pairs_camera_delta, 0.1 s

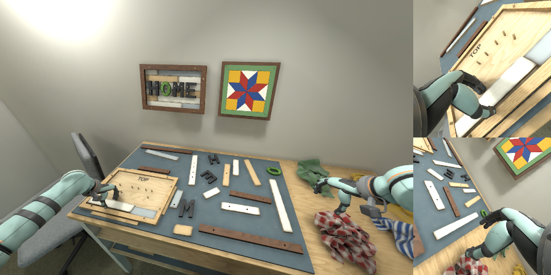R 377 197 440, 0 84 54, -17 -53 83, 58, tips 13 4 105, 18 75 106, 3 75 105. L -433 290 636, -6 94 35, -20 33 -92, 39, tips 12 -13 104, 18 -64 105, 3 -65 106. Base. Head 0 27. Camera 622, 0 -84 -54

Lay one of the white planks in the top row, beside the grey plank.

R: position x=+0 y=+0 z=+0 grip=+1 thumb thumb_x=+0 thumb_y=+0 thumb_z=+0 index index_x=+0 index_y=+0 index_z=+0 middle middle_x=+0 middle_y=+0 middle_z=+0 | L: position x=-1 y=+0 z=+0 grip=+3 thumb thumb_x=+0 thumb_y=+1 thumb_z=+0 index index_x=+0 index_y=-2 index_z=+0 middle middle_x=+1 middle_y=-2 middle_z=+0 | base forward=+0 left=+0 turn_left=+0.0 | head pan=+0.1 tilt=+0.1
